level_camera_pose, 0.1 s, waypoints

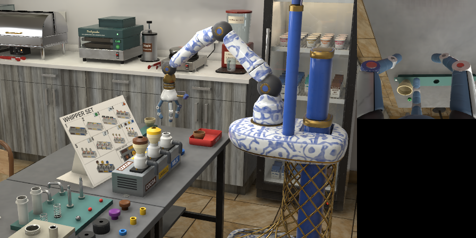R -46 724 2481, 0 100 0, -79 0 -61, 72, tips 0 -44 147, 38 22 146, -38 22 147. Base. Camera 818, 0 28 96, 100 0 0
R488681870500600500421500439072t500500500i500500500m500500500 B500500500

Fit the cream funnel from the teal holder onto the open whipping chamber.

R473681884500600500420500440072
